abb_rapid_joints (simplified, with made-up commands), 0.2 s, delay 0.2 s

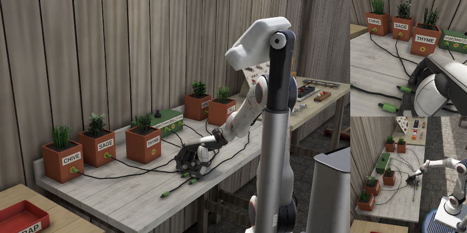R joints 26 2 126 43 62 -88, 521 -8 852, -9 45 -89, 97 26 4, 14, tips 25 41 154, 25 90 157, 9 62 105, -14 57 93, -30 55 85. Torso joints 351. Base. Camera -609 769 1573, 80 -51 -33, -54 -84 0
MoveAbsJ [26.2,2.4,125.7,43.4,61.6,-87.8], v10, fine, tool0;
g_MoveTo 14.0;
Set_thumb [24.7,40.7,153.9];
Set_index [24.6,90.2,156.6];
Set_middle [8.8,61.8,105.1];
Set_ring [-14.2,57.4,93.4];
Set_little [-30.2,55.2,84.6];
Set_torso [350.6];
Set_base [0.0,0.0,0.0];

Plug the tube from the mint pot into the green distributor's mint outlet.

MoveAbsJ [26.3,3.0,126.3,44.5,61.1,-89.2], v30, fine, tool0;
g_MoveTo 9.2;
Set_thumb [24.3,45.6,152.7];
Set_index [25.3,84.2,154.3];
Set_middle [8.7,61.8,104.2];
Set_ring [-14.3,57.4,92.4];
Set_little [-30.0,55.7,83.6];
Set_base [-0.1,0.0,0.0];
